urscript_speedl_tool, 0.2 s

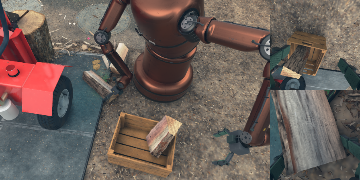R -95 1398 906, -37 92 15, 66 14 74, 138. L 485 973 327, -34 93 10, -27 0 -96, 138. Camera 1416, 6 82 57, 100 -7 0

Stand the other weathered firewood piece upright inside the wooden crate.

speedl(in_tool([-0.001, 0.004, 0.003, 0.03, -0.01, 0.00]), a=5) # right
rq_move(74) # right
speedl(in_tool([0.000, 0.000, 0.000, 0.00, 0.00, 0.00]), a=5) # left
rq_move(0) # left
